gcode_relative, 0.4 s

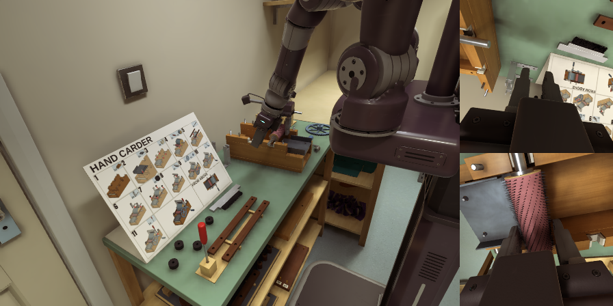R 408 -170 124, 0 1 -100, 100 9 1, 49. L 398 43 170, 38 4 -93, -11 99 0, 22. Base. Camera -5 752 581, 52 -70 -48, -82 -56 -7

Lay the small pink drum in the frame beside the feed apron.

T1 G91 G1 X0.5 Y0.5 Z-7.9 A0.0 B0.0 C0.0 S43.4
